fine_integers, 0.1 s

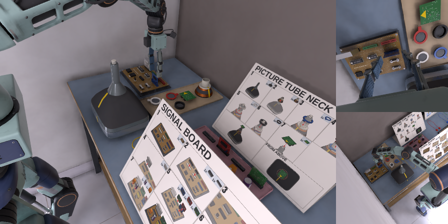R 638 290 102, 2 0 -100, 1 -100 0, 62. Base. Camera 182 -525 624, 43 64 -64, 86 -51 6
63829,28993,10183,31392,139,367,6186,0,0,0

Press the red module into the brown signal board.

63971,26036,11483,31376,139,502,6186,0,24,1
